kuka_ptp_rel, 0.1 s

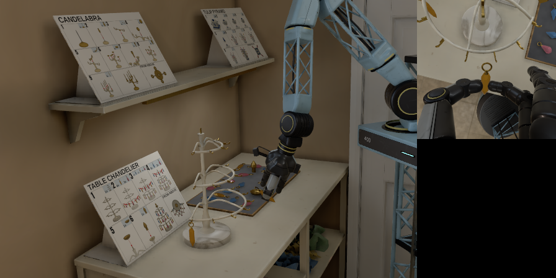R joints 29 35 28 140 68 -30 48, 552 -90 168, 29 -24 -93, -58 -82 3, 9, tips 0 -19 158, 30 95 176, 0 13 160, -30 95 176. Torso joints 652. Base. Camera 1190 1319 788, -29 -92 -26, -95 31 -5

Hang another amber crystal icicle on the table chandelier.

PTP_REL {A1 -3.35, A2 1.99, A3 0.37, A4 -2.60, A5 4.68, A6 -3.77, A7 3.05}
GRIP(0.0)
